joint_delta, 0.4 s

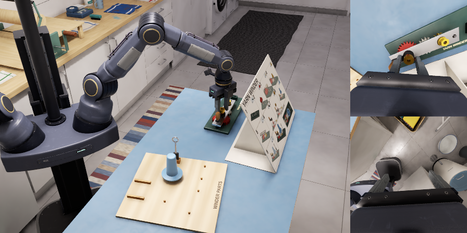R joints 14 3 -4 79 -19 91 -19, 374 -424 1169, 0 0 -100, 0 -100 0, 110. L joints 35 29 -41 78 14 61 117, 272 651 938, 1 -1 -100, -20 98 -1, 37. Torso joints 519. Base. Camera 1341 -19 1768, -76 32 -57, 41 91 -4

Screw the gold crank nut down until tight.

L463517433503548503767500 B500500500
